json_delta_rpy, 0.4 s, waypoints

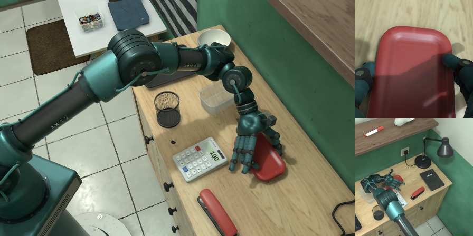R 392 -633 829, -51 -56 -66, -80 60 11, 85, tips 0 -55 145, 35 96 135, 12 42 147, -12 55 147, -35 97 134. Camera -131 -616 1691, 53 26 -81, 39 -92 -5

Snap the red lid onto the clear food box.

{"arm": {"position": {"x": 0.0, "y": 0.2, "z": 21.6}, "grip": 0.51, "thumb": {"thumb_x": 0.0, "thumb_y": 12.0, "thumb_z": -0.9}, "index": {"index_x": 0.0, "index_y": -7.6, "index_z": 6.0}, "middle": {"middle_x": 0.0, "middle_y": -5.8, "middle_z": -0.7}, "ring": {"ring_x": 0.0, "ring_y": -15.6, "ring_z": -0.3}, "little": {"little_x": 0.0, "little_y": -7.1, "little_z": 5.5}}}
